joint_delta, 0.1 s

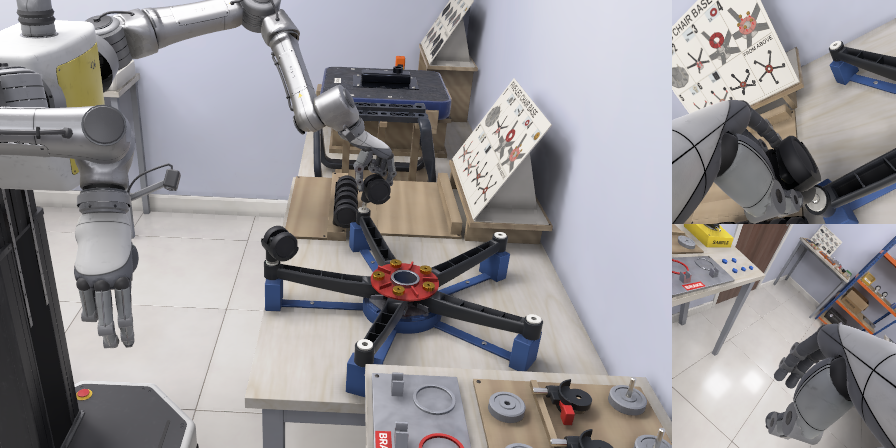R joints 102 122 -104 124 -114 90 -79, 364 -580 1093, 0 0 -100, 17 -99 0, 38, tips 14 24 134, 26 77 136, 7 78 135, -11 44 71. L joints 95 52 -118 102 52 -52 111, 728 221 952, -3 -1 -100, -94 -33 3, 29, tips 14 -21 134, 19 -83 135, 7 -49 68, -11 -46 61. Torso joints 762. Base. Camera 640 -1289 1620, 0 89 -46, 100 2 4

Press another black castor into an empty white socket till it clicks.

R500500500500500500500499t500500500r500500500 L499499500498499501500485t507460486i503538488m500501500r500500500 B500500500
